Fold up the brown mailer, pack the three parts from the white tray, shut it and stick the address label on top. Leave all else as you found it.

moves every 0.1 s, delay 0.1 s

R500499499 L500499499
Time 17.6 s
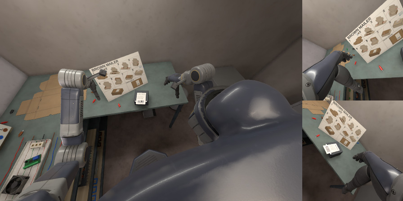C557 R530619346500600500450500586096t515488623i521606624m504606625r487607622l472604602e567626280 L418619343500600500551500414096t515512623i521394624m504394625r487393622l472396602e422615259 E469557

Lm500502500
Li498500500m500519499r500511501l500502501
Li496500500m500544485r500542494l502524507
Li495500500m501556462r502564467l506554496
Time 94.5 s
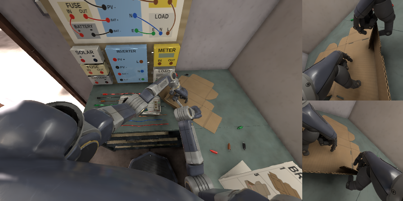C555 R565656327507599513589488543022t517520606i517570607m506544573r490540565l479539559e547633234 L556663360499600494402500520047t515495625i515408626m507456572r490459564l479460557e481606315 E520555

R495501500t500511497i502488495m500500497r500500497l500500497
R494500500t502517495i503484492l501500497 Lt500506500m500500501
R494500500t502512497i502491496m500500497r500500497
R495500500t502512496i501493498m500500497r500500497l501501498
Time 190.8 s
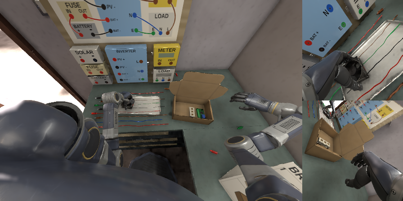C555 R629629331493587548425463555056t515512624i521582625m504582626r488583621l473585609e588610265 L457660355500600500477500403089t515505624i521402625m504401625r487400622l473404607e455633257 E520555

Lt500499500i500501500m500502500r500502500l500502501
Lt500496500i500502500m500500499r500499500
Lt500490500i499507500m500504500r500501500l500502501
Lt500485500i499508500m500505500l500502501
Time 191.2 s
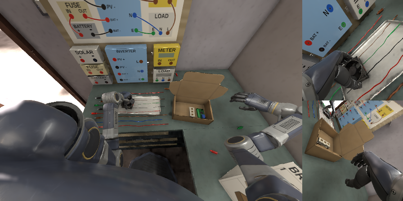C555 R629629331493587548425463555056t515512624i521582625m504582626r488583621l473585609e588610265 L457660355500600500477500403079t515500625i521407626m504406625r487406622l473409609e454633257 E520555

Lt500485500i499509500r500502500
L500497500i500509500m500505500
L500484500r500502500
L503470499
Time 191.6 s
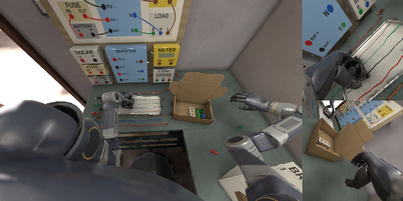C555 R629629331493587548425463555056t515512624i521582625m504582625r488583621l473585609e588610265 L457659355500600500477500403075t515498624i521408625m504407625r487407622l473411609e455633258 E520555

L513465497
L526467495
L538475493
L547484491500499500500
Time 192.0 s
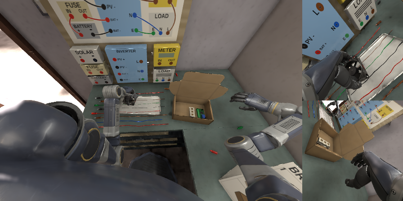C555 R629629331493587548425463555056t515512624i521582625m504582626r488583621l473585609e588610265 L466645354500600500477500403075t515498624i521408625m504408625r487407621l473411609e454633263 E520555

L550487491
L551488492
L551489491
L551491491499499500500
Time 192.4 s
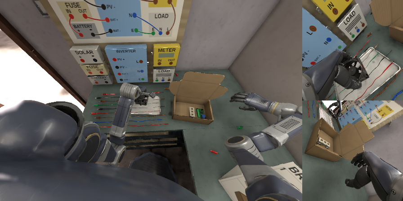C555 R629629331493587548425463555056t515512624i521582625m504582626r488583621l473585609e588611265 L491639350500600500478500402075t515498624i521408625m504408625r487407621l473411609e455633268 E520555

L551492491
L551494491500499499500
L551495491
L551497491
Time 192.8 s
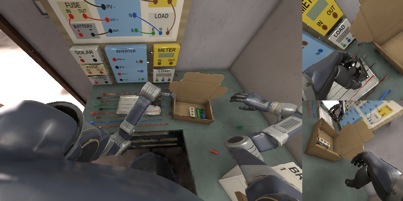C555 R629629331493587548425463555056t515512624i521582625m504582626r488583621l473585609e588611264 L514637346500600500480500402075t515498624i521408625m504408625r487407621l473411609e461631278 E520555

L551499491
L551500491500499500500
L551500491
L551501491
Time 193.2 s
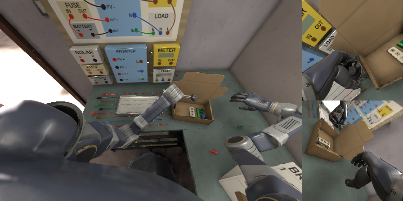C555 R629629331493587548425463555056t515512624i521582625m504582626r488583621l473585609e588611264 L535637342499600500481500402075t515498624i521408625m504408625r487407621l473411609e469628285 E520555

L551502491500499499500
L547501491
L528500494
L508499498
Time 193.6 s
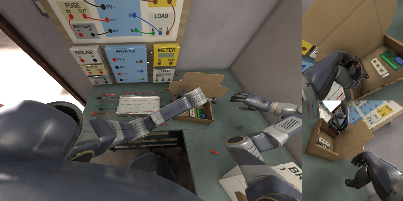C555 R629630330493587548425463555056t515512624i521582625m504582626r488583621l473585609e588611264 L556638338500600500482500402075t515498624i521408625m504408625r487407621l473411609e483622290 E520555

hold
hold
hold
hold
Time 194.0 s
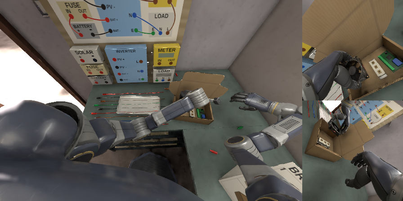C555 R629629331493587548425463555056t515512624i521582625m504582626r488583621l473585609e588611264 L557638338500600500482500402075t515498624i521408625m504408625r487407621l473411609e484621290 E520555

hold
hold
hold
L498511499
L498524500
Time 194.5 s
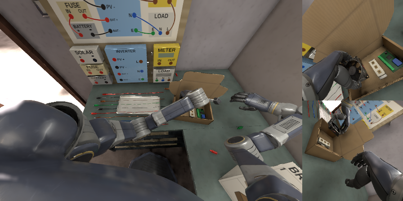C555 R629630331493587548425463555056t515512624i521582625m504582626r488583621l473585609e588611264 L557638338500600500482500402075t515498624i521408625m504408625r487407621l473411609e484621290 E520555

L498530500
L499529499
L499529499
L499527499e493503499
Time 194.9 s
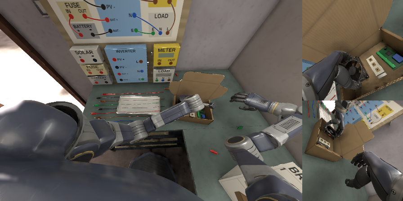C555 R629630331493587548425463555056t515512624i521582625m504582626r488583621l473585609e588611264 L557650338500600500482500402075t515498624i521408625m504408625r487407621l473411609e481624288 E520555

L498522499
L498515500t500489501i500507501m500503500
L499507500t500496500i500502500m500501500r500501500
Lt500501500i500499500m500499500r500499500l500499500
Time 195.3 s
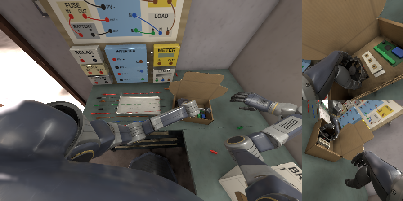C555 R629630331493587548425463555056t515512624i521582625m504582626r488583621l473585609e588611264 L557660338500600500482500402075t515498624i521408625m504408625r487407621l473411609e478625287 E520555

Lt500502500i500498500m500498500r500497500l500498499
Lt500503500i500497500m500496500r500496500l500497499
Lt500504500i500496500m500495500r500495500l500495498
Lt500504500i500495500r500496500l500493497
